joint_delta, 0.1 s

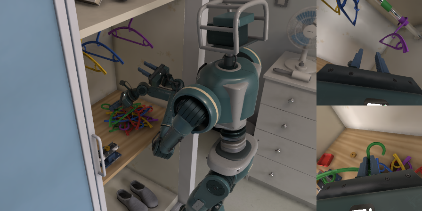R joints 34 -7 -25 71 20 -49 -8, 639 56 131, 67 50 -55, 57 -82 -7, 9. L joints 27 -2 -58 117 -62 -71 -108, 475 -28 389, 97 1 23, -7 -94 33, 36. Torso joints 459. Base. Camera -388 1065 1084, 48 -68 -55, -82 -57 -1

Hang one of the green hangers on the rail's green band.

R516487459454606622394492 L417560552587551505585500 B500500500
